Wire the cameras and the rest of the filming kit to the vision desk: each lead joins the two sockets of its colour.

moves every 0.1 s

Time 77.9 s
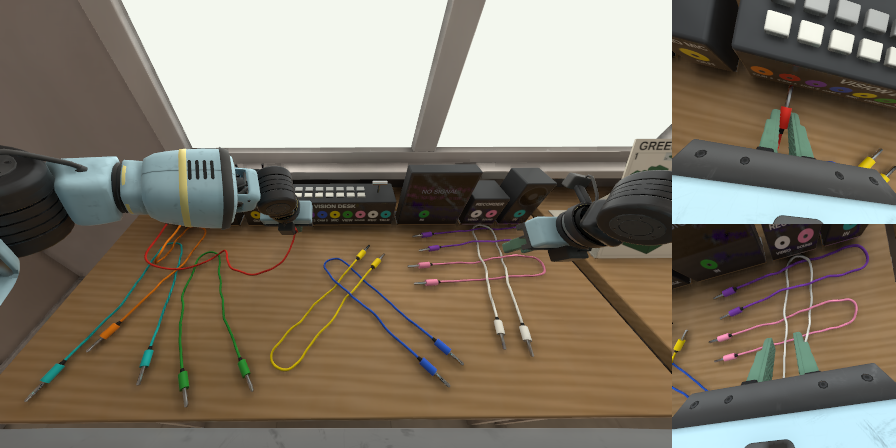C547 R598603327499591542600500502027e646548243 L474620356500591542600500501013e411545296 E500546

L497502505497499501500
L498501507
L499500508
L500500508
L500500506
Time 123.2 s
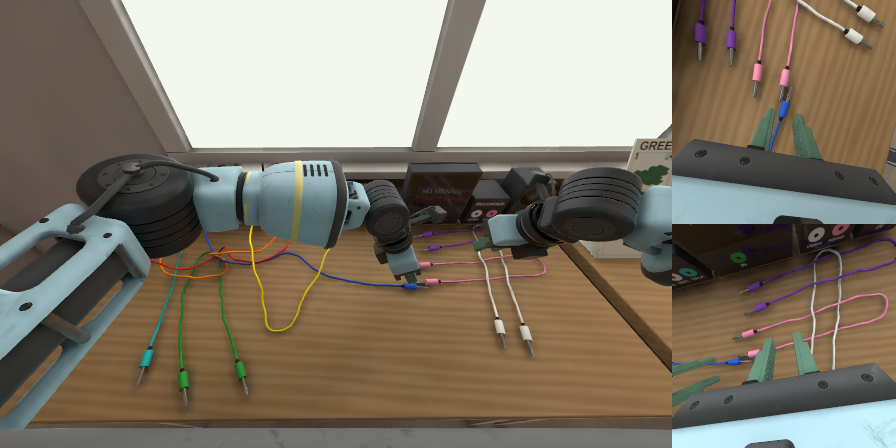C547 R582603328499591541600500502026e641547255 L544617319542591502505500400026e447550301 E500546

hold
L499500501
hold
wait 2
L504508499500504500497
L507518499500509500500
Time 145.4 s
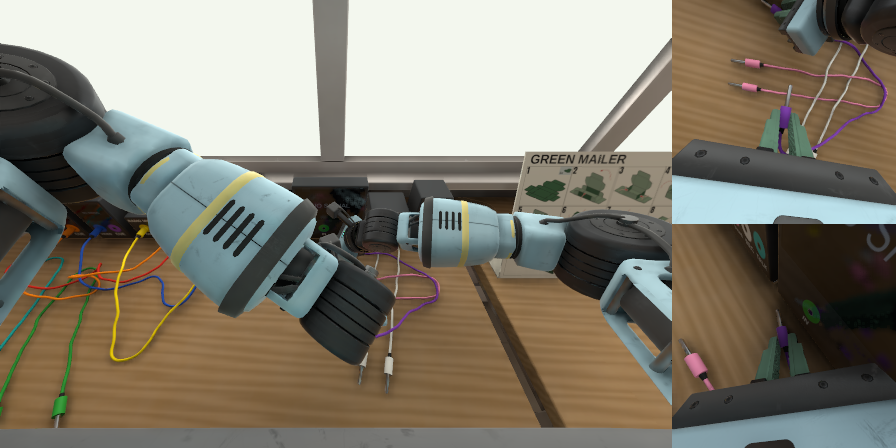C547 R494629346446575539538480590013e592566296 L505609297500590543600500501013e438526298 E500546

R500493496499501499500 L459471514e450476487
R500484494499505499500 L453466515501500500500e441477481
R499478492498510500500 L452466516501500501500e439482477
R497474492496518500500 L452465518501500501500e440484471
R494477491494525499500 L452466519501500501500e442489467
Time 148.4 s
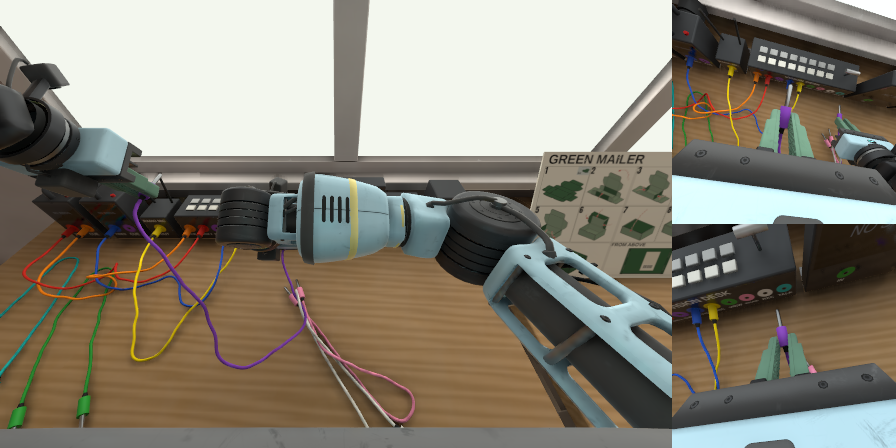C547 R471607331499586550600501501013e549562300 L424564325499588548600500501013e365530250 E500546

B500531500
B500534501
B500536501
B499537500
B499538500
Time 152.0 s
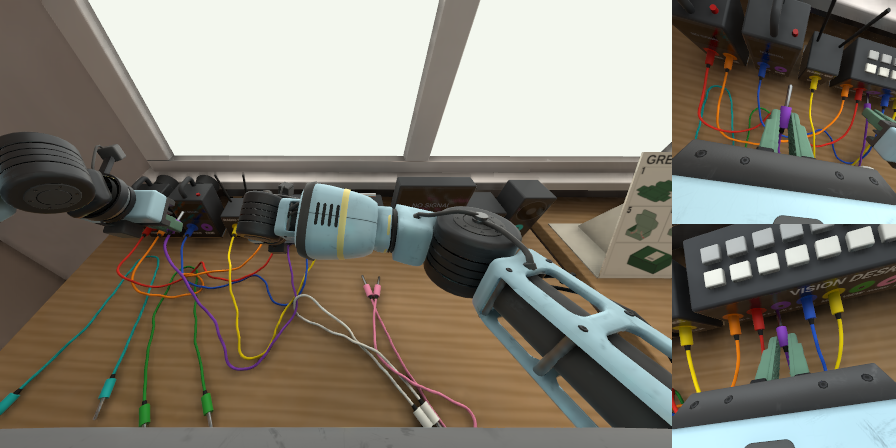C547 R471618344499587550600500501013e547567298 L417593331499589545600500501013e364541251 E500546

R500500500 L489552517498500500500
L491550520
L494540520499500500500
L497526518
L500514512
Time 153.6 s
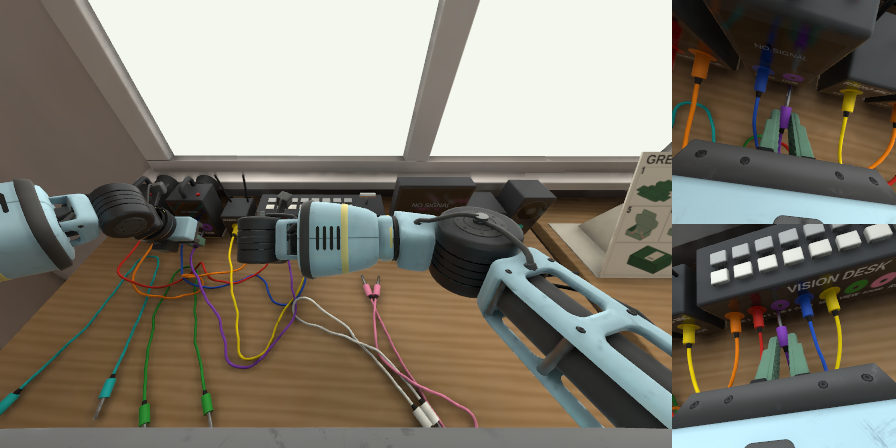C547 R471619342499577564600501501013e548567299 L412620343499591542600500501013e369547261 E500546

hold
R501500500500500500500
hold
hold
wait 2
R500500503501500500500
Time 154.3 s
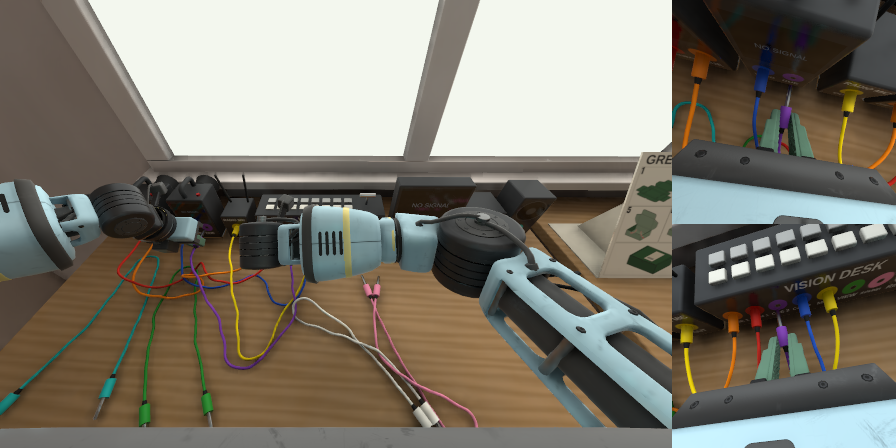C547 R472619342499576565600501501013e549568299 L412621343499591542600500501013e369547261 E500546

R500500507
R500500509
R500500509
R500499509
R500500508
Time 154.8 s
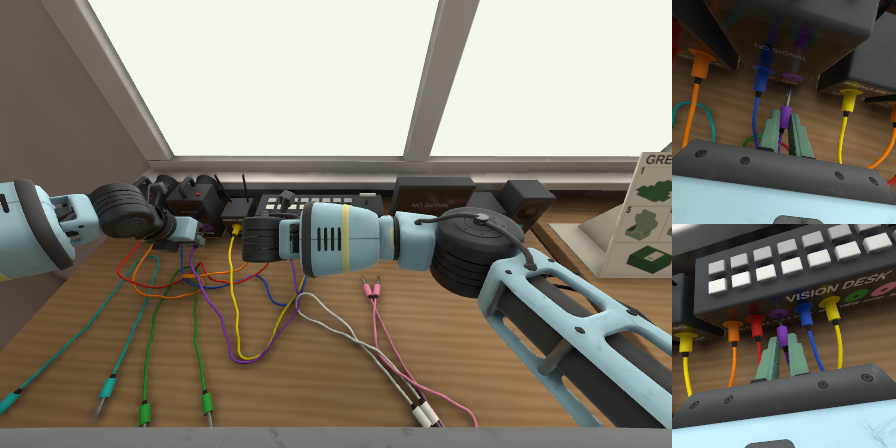C547 R472619346499576565600500500013e548568299 L412621343499591542600500501013e369547261 E500546

hold
R500500503
hold
hold
R500500507
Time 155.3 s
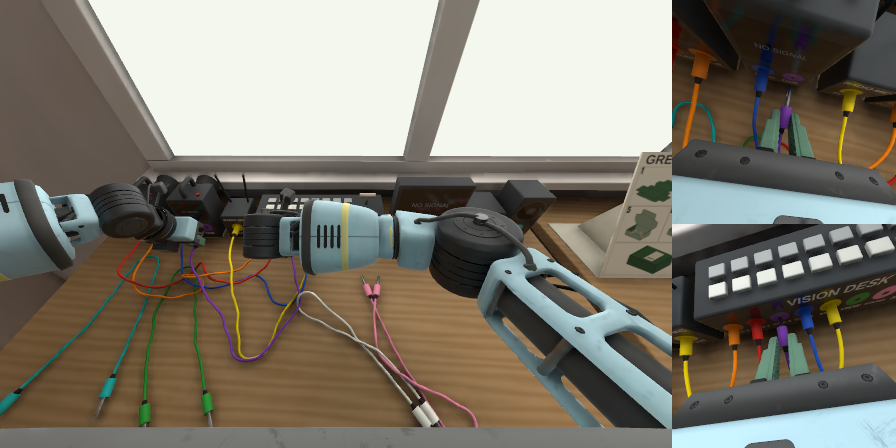C547 R472619347499576565600501500013e548568299 L412621343499591542600500501013e369547261 E500546

R500500513
R500500517
R500501520
R500501520
R500501517
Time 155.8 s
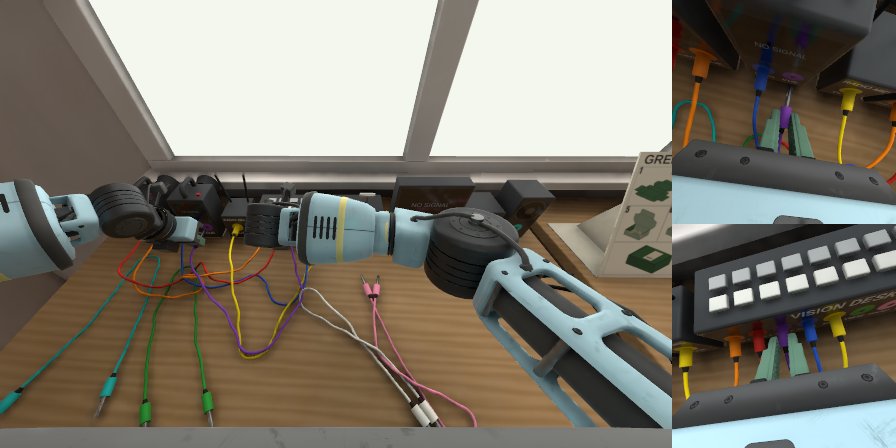C547 R471619352500577564600500500013e546568299 L412620343499591542600500501013e368547261 E500546

R501501517
hold
R501501513
R501501510e503497501
R501501509
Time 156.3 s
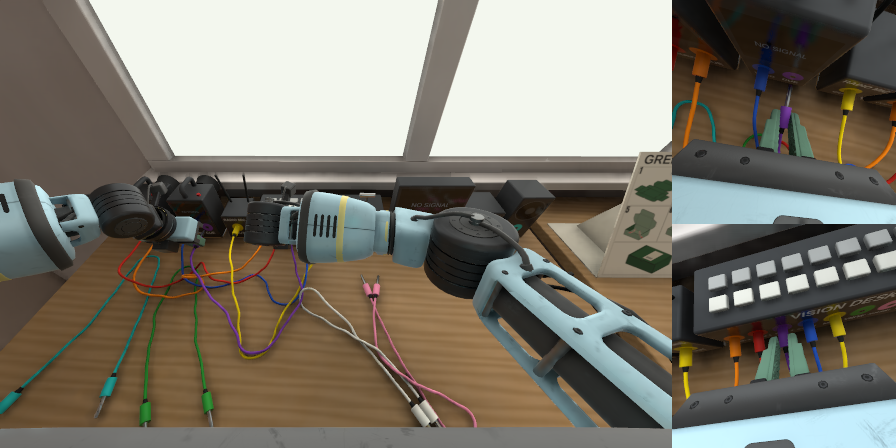C547 R471619352500578563600500501013e546567299 L412620343499591543600500501013e368547262 E500546

hold
hold
R500501505
R500501501503500500513
R500501500
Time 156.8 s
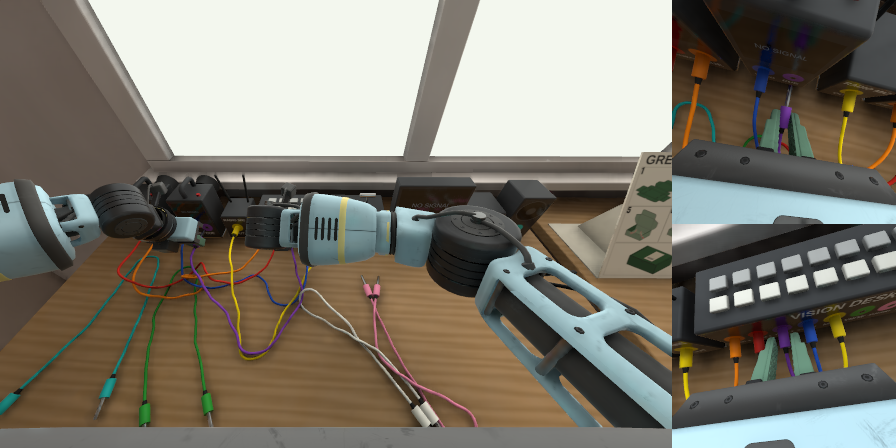C547 R472619351499576565600500501026e547567298 L412621343499591542600500501013e369547261 E500546

R500501499
hold
R500498499
R500492497499500500500 L500501503
R501484494497500500500 L500502507499500500500
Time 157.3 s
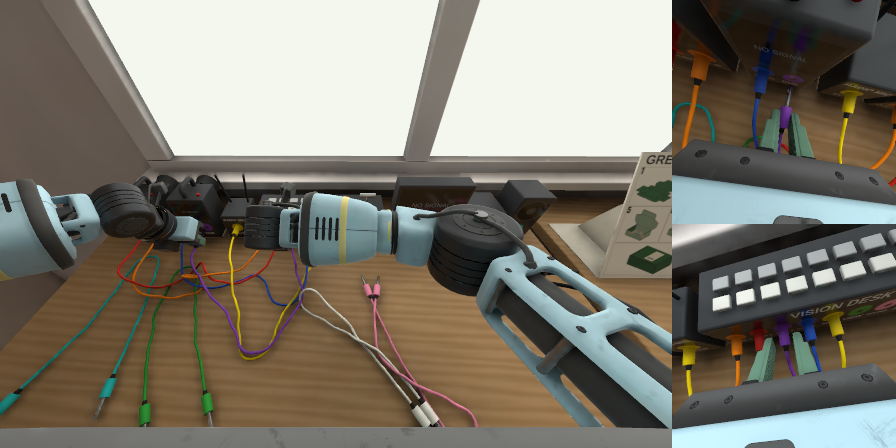C547 R472617350499576565600500501026e547566299 L412621344499591542600500501013e369547261 E500546

R512474489497500500500 L500501510
R526468484497500500500 L500500512
R540473483496500500500e543485508 L500499514
R549484483494500500500e550489505 L499500519e508498511
R553492485493500500500e554494500 L499501519
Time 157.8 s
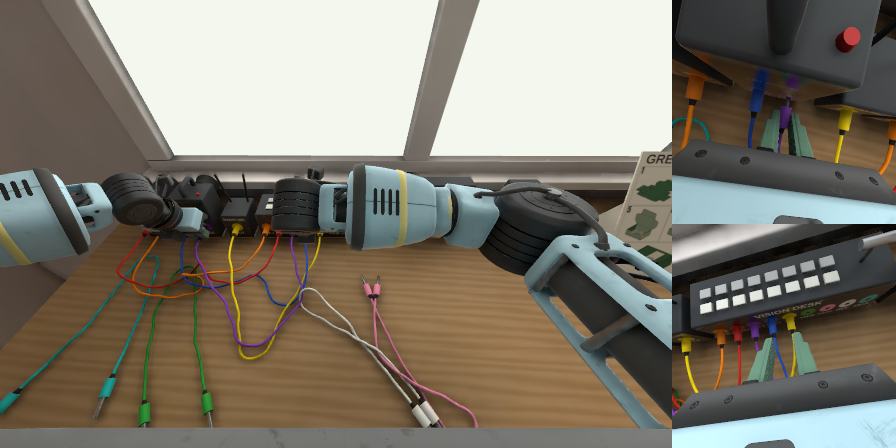C547 R490604342499581559600501501026e565560302 L412621351500591541600500500013e372547266 E500546

R554493484493500500500e553496496 L499501519
R554496484493500499500e552497493 L499501520501500500500
R555499486493501499500e553499489 L499501519
R555501486493501500500e554500484 L499501514
R554502486493500500500e553500480
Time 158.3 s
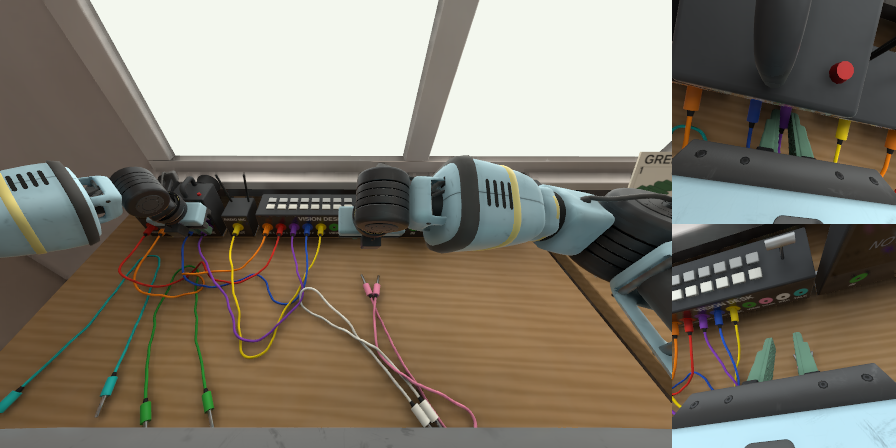C547 R519602334499587549600501501026e593559298 L412621354500592540600500500013e374547270 E500546

R554504486493500500500e550497477 L499501509
R552505487494500500500 L499501506
R543503489496500500500
R532502492497500500500 L499501506
R519502496
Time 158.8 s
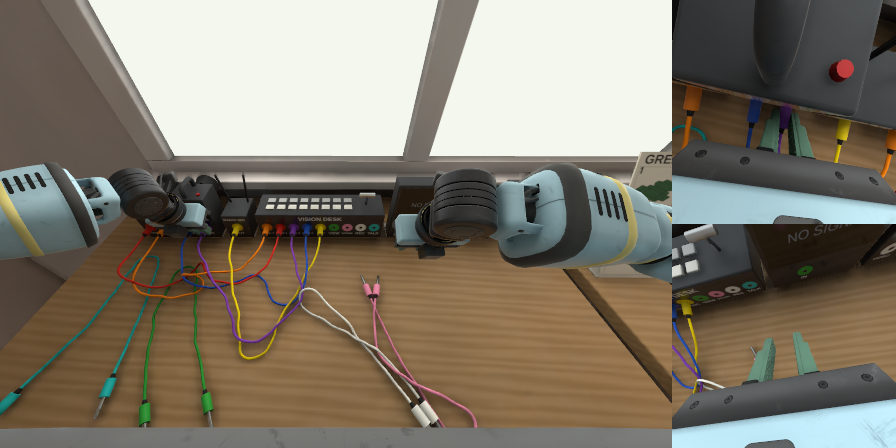C547 R542603328499590543600501501026e616558286 L412621354500592540600500501013e374547269 E500546

R510502499
hold
hold
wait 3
R500501502
R500501503
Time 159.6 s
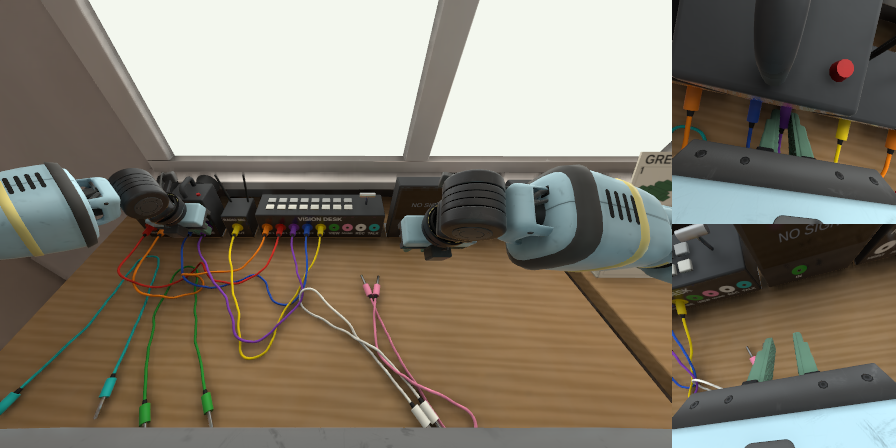C547 R544603327499591542600501501026e619558284 L412621354500591540600500500013e374547269 E500546

hold
hold
hold
L499501503
L499501500501500500513
L499501499
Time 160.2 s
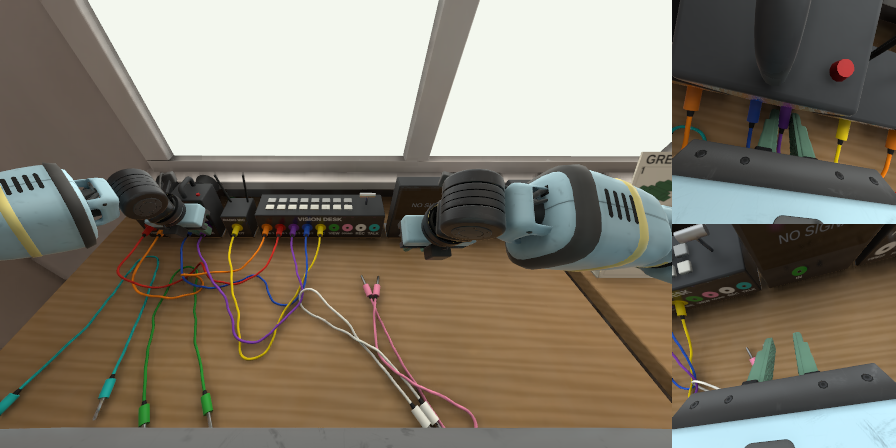C547 R544603327499591542600501501026e619558283 L412621353500591541600500501023e374547268 E500546

L500501499501500500500
L500500499
R499500499500501500500 L500498499
R495502496500502500500 L500492498
R489505492500504500500 L500484494499500500500
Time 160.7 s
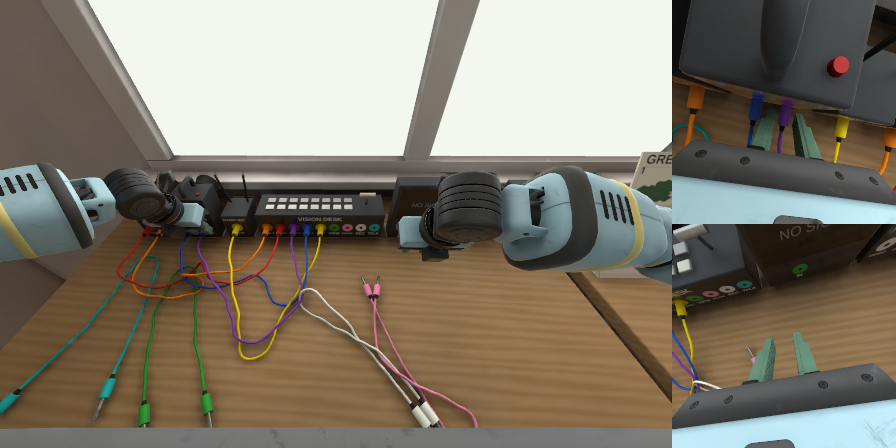C547 R542604326500591542600501499026e618558284 L412619352500591541600500501026e373546267 E500546

R479510484500508500500 L500474483
R470514477500511499500 L500467470500500500500
R466518474500512499500e461512522 L499471459501500500500
R467519476500512500500 L499480454501500500500
R477521483500508500500 L499488460
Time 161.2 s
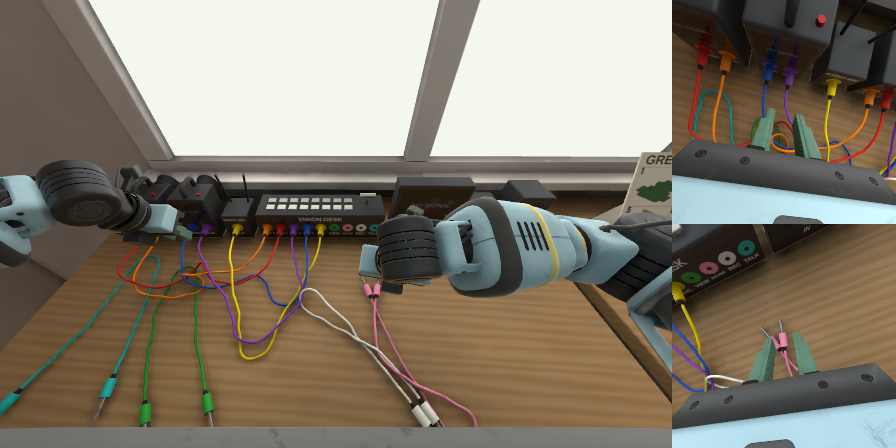C547 R527612314509591541598500479026e601565293 L412605334500591542600500501026e365544253 E500546

R488520491500504500500 L500493469
R496514497 L501496481
R499508500 L501498491
R500504500 L500499497
hold
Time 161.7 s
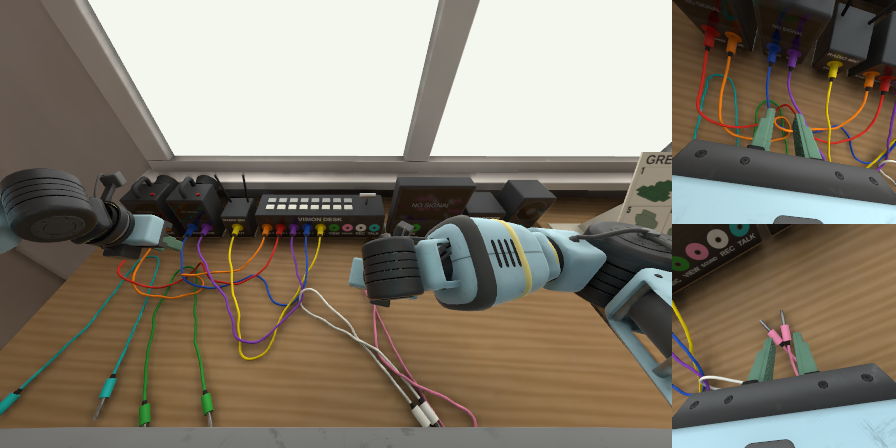C547 R525618313509591541597500477026e597569294 L412603327500591542600500501026e362545246 E500546

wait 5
R501499499
hold
hold
hold
R501502503499500501493
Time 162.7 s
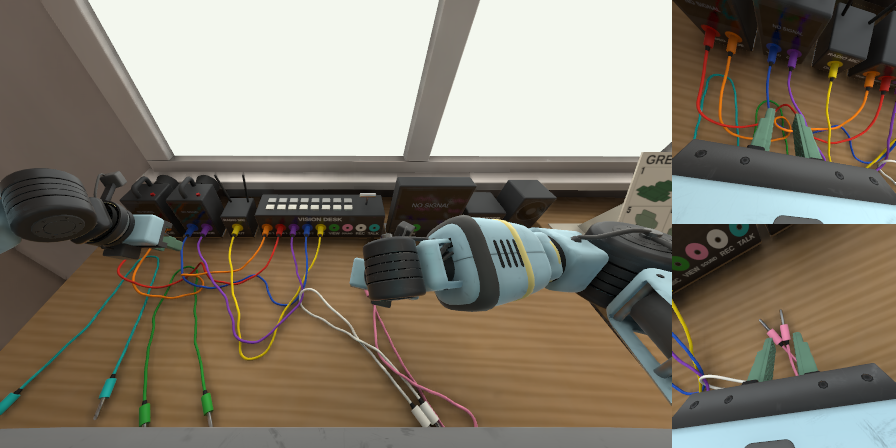C547 R525617313509591541597500477026e597569294 L412603327500591542600500501026e362545246 E500546

R503505508497500501500
R505509515494500501500
R507513519492500502500
R507518519492499502500
R506521516492499502500e505504497
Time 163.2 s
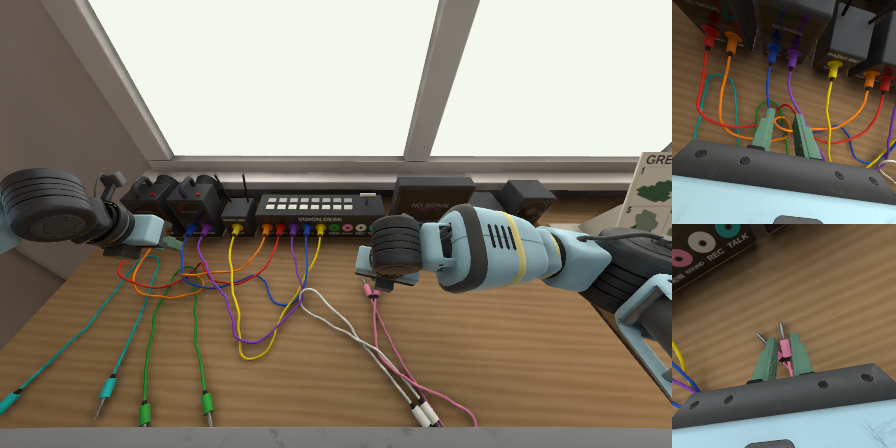C547 R528623320507595531598500478019e601571292 L412603327500591542600500501026e362545246 E500546

R503520510494500502500e502504498 Le500497499
R501516505497500501500
R500510501
R499506500500500500506
R497503501
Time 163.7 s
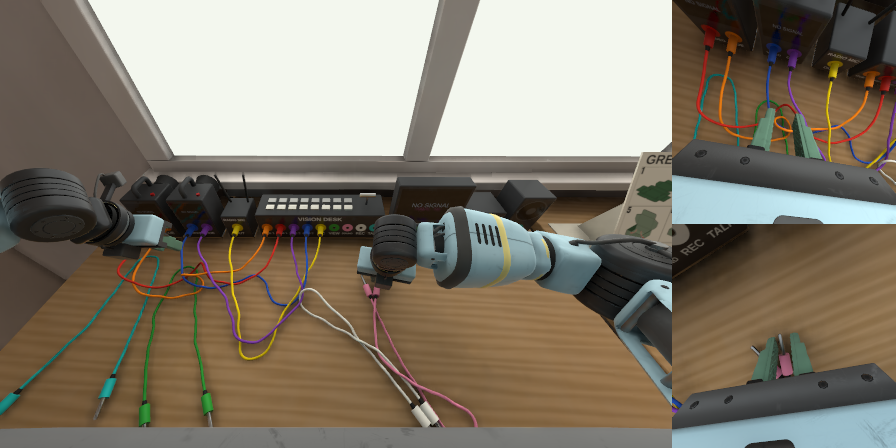C547 R528631323505597525598500478025e601573291 L412603327500591542600500501026e362544246 E500546

R494501501500500500507
R492500502
R493500501500500500494
R499500496
R506500491
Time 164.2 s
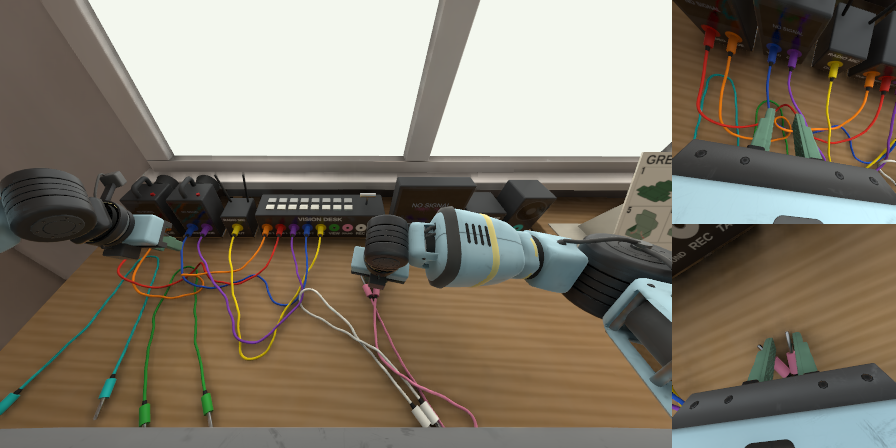C547 R525631323505597525598500478026e598574292 L412603327500591542600500501026e362544246 E500546

R505500489
R500500488501500500500
R497500488505500499500
R498499488509500498500
R498499492511500497500
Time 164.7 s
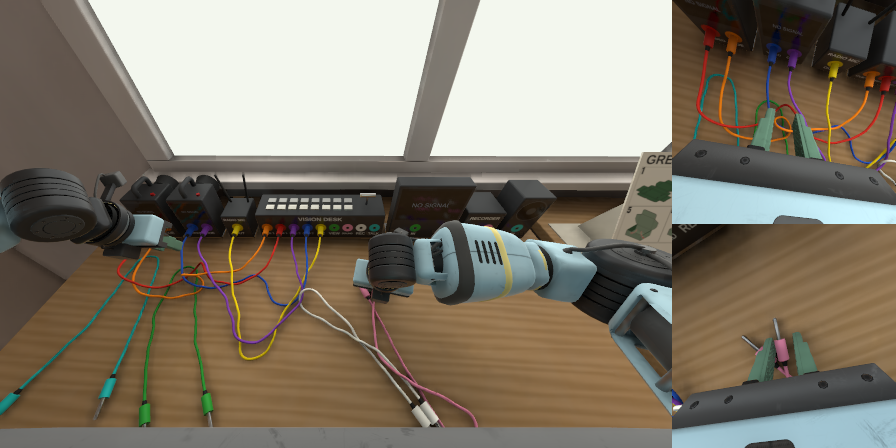C547 R526631317506594532598501478026e600575291 L412603327500591542600500501026e362544246 E500546

R499499497510500497500
R500500500506500499500
R500500500
hold
hold
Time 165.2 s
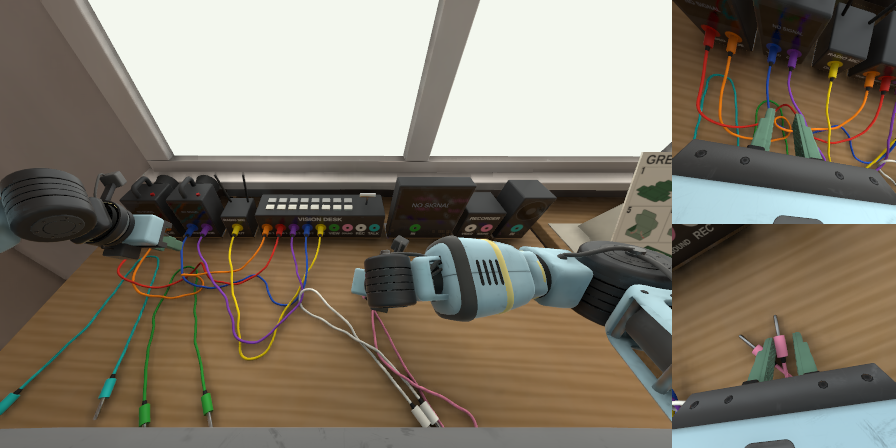C547 R526631316508591541598501478026e599576291 L412603327500591542600500501026e362544246 E500546

hold
hold
hold
R497501500500498500500e498497502
R495502500500497500475
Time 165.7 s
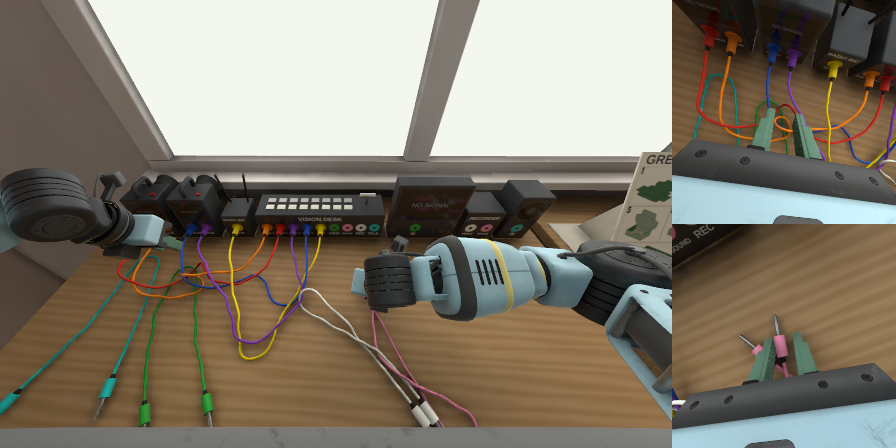C547 R525631316508591541598501479026e599575291 L412603327500591542600500501026e362544246 E500546

R496502500
hold
hold
hold
hold
R500493500
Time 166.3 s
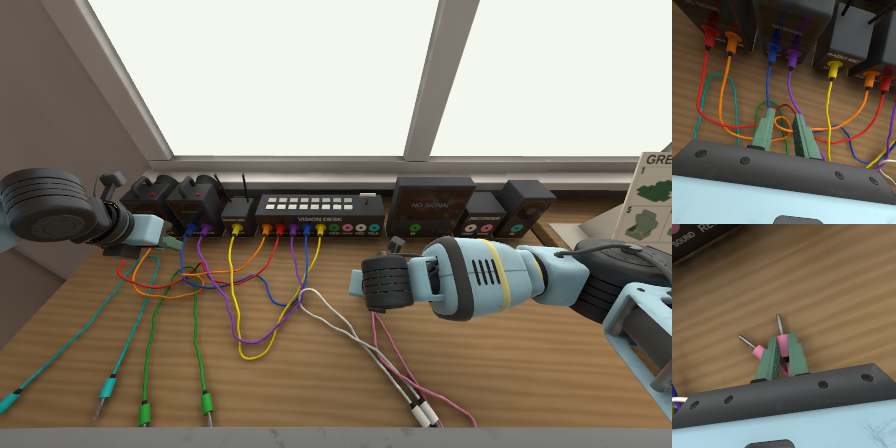C547 R524631316507591541598501481013e598575292 L412603327500591542600500501026e362544246 E500546

R499483501
R496467506500498500500
R490458512500496499500e493476510
R480465525500493499500e484476513
R472480537500491500500e477484512
